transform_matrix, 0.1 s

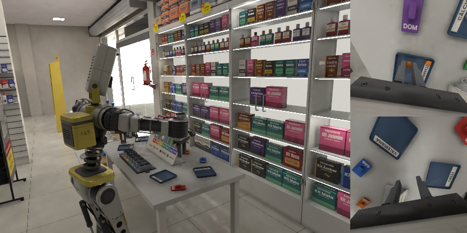R 379 -301 101, 0 0 -100, -97 -25 0, 40. L 398 349 42, 1 0 -100, 76 -64 0, 16. Base. Camera -534 -1210 589, 68 71 -20, 71 -70 -5
right matrix: 0.254 -0.967 -0.004 0.379 -0.967 -0.254 0.002 -0.301 -0.003 0.003 -1.000 0.101; gripper: 0.040
left matrix: 0.645 0.764 0.006 0.398 0.764 -0.645 0.002 0.349 0.006 0.003 -1.000 0.042; gripper: 0.016
base: 0.000 0.000 0.000

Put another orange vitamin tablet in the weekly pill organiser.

left matrix: 0.709 0.705 0.006 0.389 0.705 -0.709 0.002 0.312 0.006 0.003 -1.000 0.078; gripper: 0.013
